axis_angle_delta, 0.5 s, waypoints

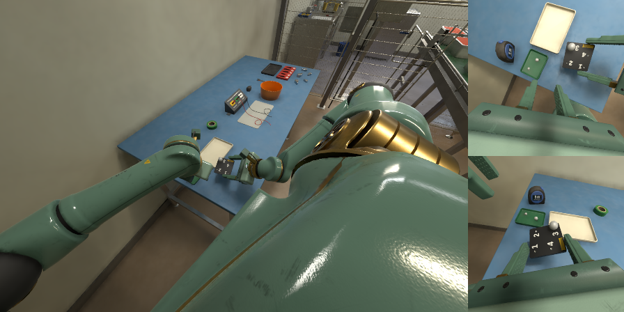R 343 -318 88, 84 17 -52, 38 -87 32, 70. L 382 -202 156, 33 -28 -90, -90 -37 -21, 34. Camera 89 -58 606, 41 -48 -78, -75 -66 0

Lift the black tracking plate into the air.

right position: 0.2 7.1 1.7; rotation: -0.31 0.06 0.95 25.6; gripper: 6.0
left position: 0.3 -1.0 -1.6; rotation: 0.01 -0.01 -1.00 17.4
